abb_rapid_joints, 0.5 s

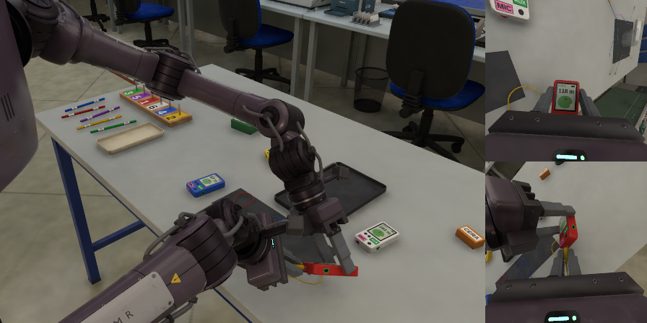R joints 38 17 -59 90 -32 -49 -86, 556 92 81, 55 41 -73, 21 -91 -35, 8. L joints 50 38 -59 80 -47 -18 -40, 636 117 72, 46 -42 -78, 42 -68 61, 49. Torso joints 758. Camera 530 -456 636, -10 84 -53, 99 12 0
T_ROB_R: MoveAbsJ [37.9,16.9,-59.4,90.5,-32.0,-49.2,-86.2], vmax, fine, tool0;
T_ROB_R: g_MoveTo 7.6;
T_ROB_L: MoveAbsJ [49.5,38.4,-58.7,80.4,-47.1,-18.4,-39.9], vmax, fine, tool0;
T_ROB_L: g_MoveTo 49.3;
Set_torso [758.2];

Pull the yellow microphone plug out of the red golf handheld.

T_ROB_R: MoveAbsJ [36.2,19.1,-59.1,95.5,-33.3,-51.3,-84.5], vmax, fine, tool0;
T_ROB_R: g_MoveTo 0.3;
T_ROB_L: MoveAbsJ [49.5,38.4,-58.8,80.2,-46.7,-18.6,-40.2], vmax, fine, tool0;
T_ROB_L: g_MoveTo 39.4;
